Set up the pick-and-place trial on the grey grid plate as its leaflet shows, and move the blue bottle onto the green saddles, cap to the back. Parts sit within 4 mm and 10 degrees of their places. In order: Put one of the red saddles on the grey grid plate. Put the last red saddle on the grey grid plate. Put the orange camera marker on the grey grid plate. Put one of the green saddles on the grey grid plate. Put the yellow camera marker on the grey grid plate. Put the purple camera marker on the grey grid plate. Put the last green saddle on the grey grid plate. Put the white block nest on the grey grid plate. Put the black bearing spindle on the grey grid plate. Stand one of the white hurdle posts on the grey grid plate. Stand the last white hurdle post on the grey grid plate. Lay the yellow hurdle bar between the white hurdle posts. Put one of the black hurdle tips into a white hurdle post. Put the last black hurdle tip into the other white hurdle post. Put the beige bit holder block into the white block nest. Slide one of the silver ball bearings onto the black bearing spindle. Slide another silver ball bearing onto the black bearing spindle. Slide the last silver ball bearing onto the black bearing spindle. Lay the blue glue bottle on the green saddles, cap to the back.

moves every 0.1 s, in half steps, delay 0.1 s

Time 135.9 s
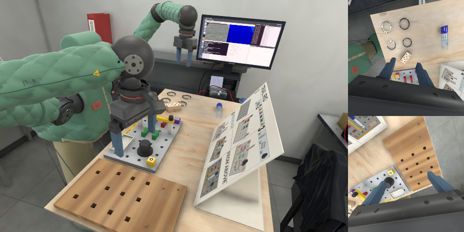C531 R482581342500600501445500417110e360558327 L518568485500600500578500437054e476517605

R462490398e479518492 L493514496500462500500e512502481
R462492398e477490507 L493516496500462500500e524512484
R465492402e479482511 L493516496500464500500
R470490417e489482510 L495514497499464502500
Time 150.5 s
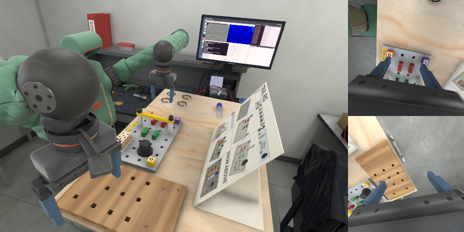C531 R469579303500600500445500417110e349559327 L496599447500600499595499468078e513549571

L555508596e507534582
L557510597e503536585
L557512597e500536583
L555516596e499540580
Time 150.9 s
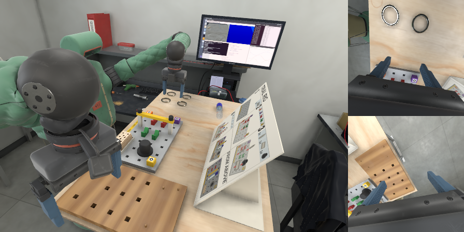C531 R469579303500600500445500417110e349559327 L509602468500600499595500468078e514555592

L552528590e499544573
L549540583e499546566
L535550557e504542543
L519554533e508536521
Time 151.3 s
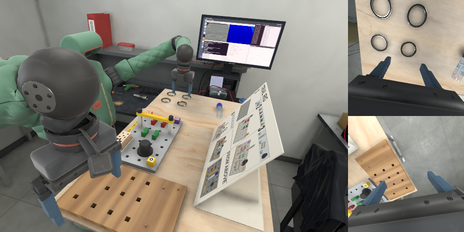C531 R469579303500600500445500417110e349559327 L520609486500600499595500468078e512564610

L506538513
L500518504
L498504503
hold
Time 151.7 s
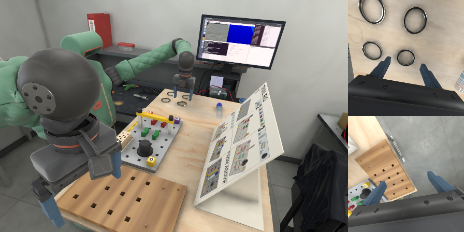C531 R469579303500600500445500417110e349559327 L522617488500600500595500468078e513569614

hold
L498498503
hold
L499504502
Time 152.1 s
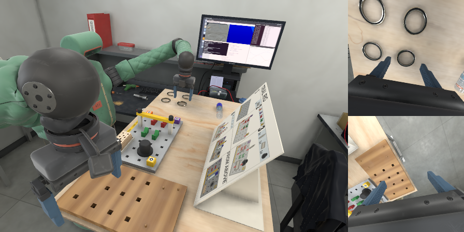C531 R469579303500600500445500417110e349559327 L522617488500600500595500468078e512569615

L498512503
L498526503
L498536503
L498532503
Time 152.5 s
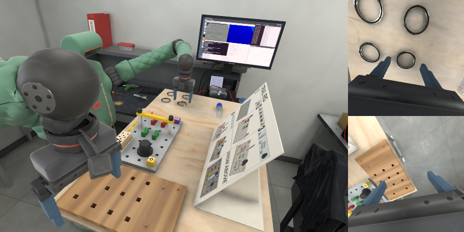C531 R469579303500600500445500417110e349559327 L522621488500600500595500468078e513570615

L500518504
L498506503
hold
hold
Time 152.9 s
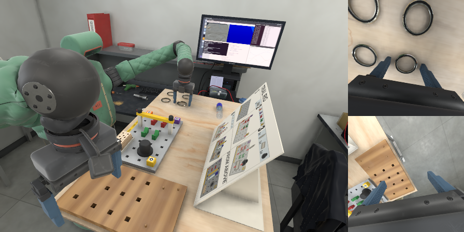C531 R469579303500600500445500417110e349559327 L522625488500600500595500468078e514573615

L499498502500500500468
hold
hold
hold
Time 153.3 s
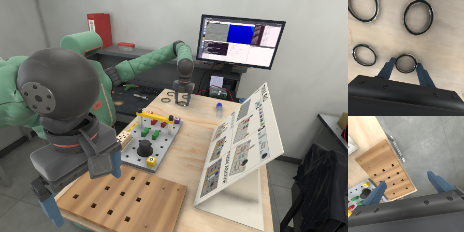C531 R469579303500600500445500417110e349559327 L522625488500600500595500468057e514573615

L498494503
L498490503
L498476499
L495456492e499476478
L487442473
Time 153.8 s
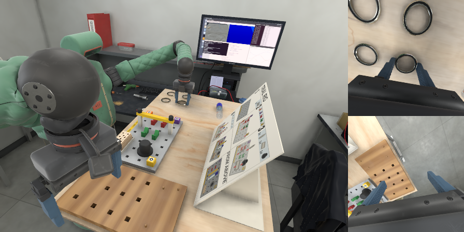C531 R469579303500600500445500417110e349559327 L522622488500600500595500468057e514570614

L476436445500500500500
L469444421
L464452407e515462398
L463464405e511464396
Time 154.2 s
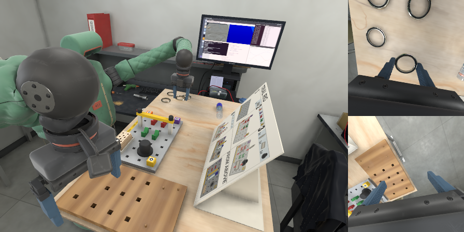C531 R469579303500600500445500417110e349559327 L517610474500600500595500468057e515561598

L461470404e509470392
L460472402e508476387
L462472403e504480389
L460472402e499480386
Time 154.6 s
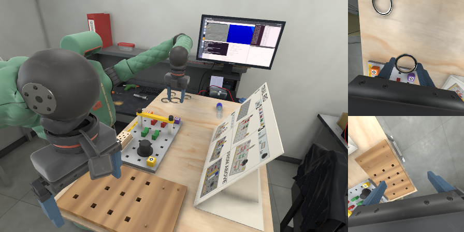C531 R469579303500600500445500417110e349559327 L510604455500600501595500468057e516556581

L460472402e496484386
L462474403e491486388
L460474402e485488384
L460474402e482490387
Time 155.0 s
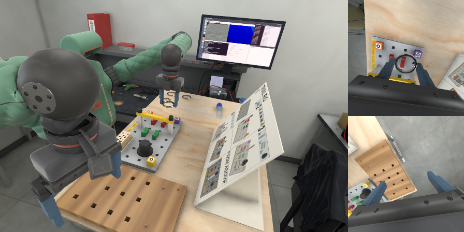C531 R469579303500600500445500417110e349559327 L502599432500600500595500468057e514550559

L460472402e477492384
L460472402e473494386
R498496503 L462472403e468498385
L460480402e464502385
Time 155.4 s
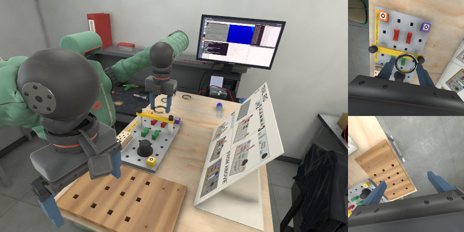C531 R469579303500600500445500417110e349558327 L493594410500600501595500468057e508546536

L460492399
L465516409
L470548424
L479568451
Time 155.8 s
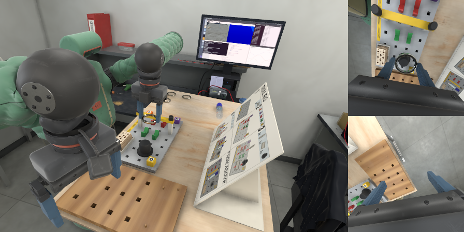C531 R469579303500600500445500417110e349558327 L485593388500600501595500468057e501547514

L489570479
L495554497
L498532503
L498510503
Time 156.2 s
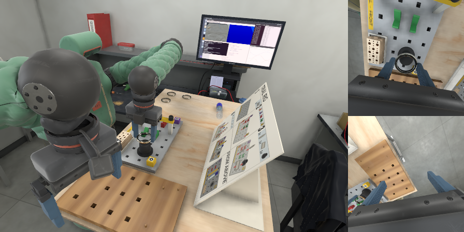C531 R469579303500600500445500417110e349558327 L483607381500600500595500468057e501553507

hold
hold
hold
hold
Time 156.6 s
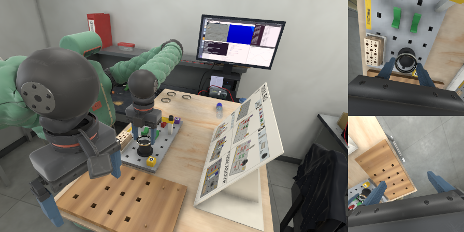C531 R469579303500600500445500417110e349558327 L483609381500600500595500468057e502554507

L502500504
L502504504
L500510504
L498516503
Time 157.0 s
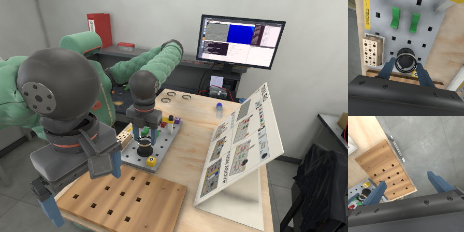C531 R469579303500600500445500417110e349558327 L483610381500600500595500468057e502554507

L498520503e499514483
L498520503
L498518503
L499520502
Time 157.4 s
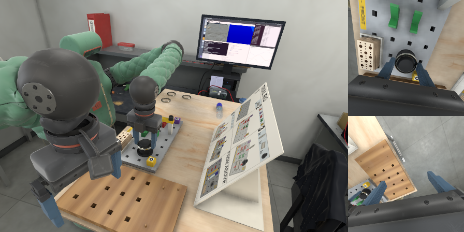C531 R469579303500600500445500417110e349558327 L483615381500600500595500468057e503556507

L499520502
L498518503
L498508503
L498500503
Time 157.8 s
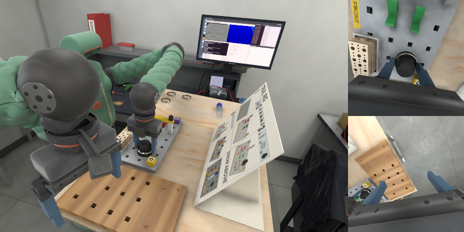C531 R469579303500600500445500417110e349558327 L483619381500600500595500468057e504558507

hold
hold
L498498503500500500511
hold
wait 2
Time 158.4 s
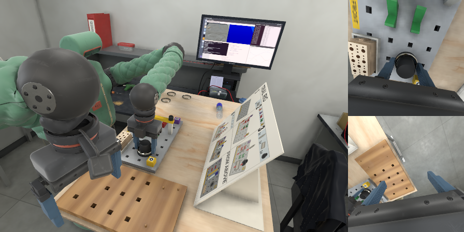C531 R469579303500600500445500417110e349558327 L483620381500600500595500468061e504558507

hold
hold
L499494502
L499490502
L498476503
